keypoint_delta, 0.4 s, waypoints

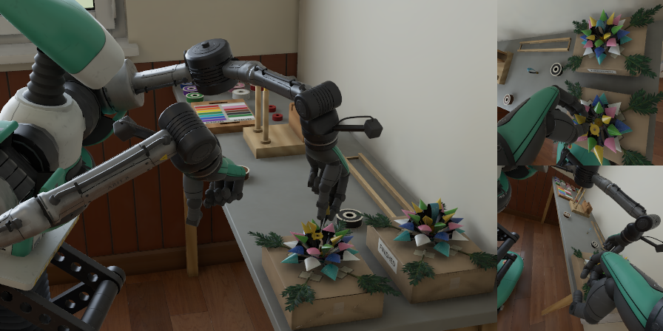R -69 520 948, -7 99 9, 35 -6 94, 13, tips 17 27 106, 17 66 108, 6 44 74, -10 40 66, -22 39 59. L 141 617 1140, -21 92 -33, -49 -39 -78, 6, tips 15 -36 125, 24 -57 126, 6 -57 126, -10 -40 64, -22 -39 58. Base. Camera 774, 0 42 91, 100 0 0

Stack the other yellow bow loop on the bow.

R500500500t500500500i500500500m500500500r500500500l500500500 L503506486508512528504504519t501497499i500502499m500502499r500500500l500500501 B500500500
